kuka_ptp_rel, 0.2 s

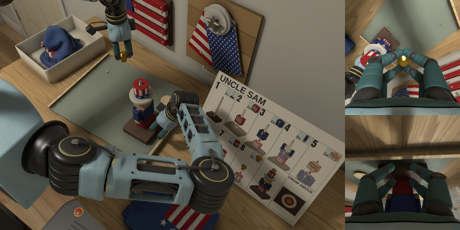R joints 68 66 -88 110 -85 58 39, 429 -193 56, 2 44 -90, -100 4 0, 29, tips 19 -23 131, 19 23 131, -19 23 131, -19 -23 131. L joints 120 4 -110 74 -57 83 110, 476 -32 276, 0 0 -100, 68 73 0, 0, tips 20 7 128, 19 -5 128, -19 -4 128, -19 8 129. Torso joints 701. Base. Camera -70 -560 935, 51 32 -80, 53 -85 -1

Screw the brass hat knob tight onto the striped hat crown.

R: PTP_REL {A1 -0.04, A2 -0.21, A3 -0.01, A4 -0.15, A5 -0.07, A6 -0.02, A7 0.07}
R: GRIP(29.7)
L: PTP_REL {A1 0.60, A2 -6.63, A3 1.14, A4 -4.27, A5 1.88, A6 0.50, A7 5.05}
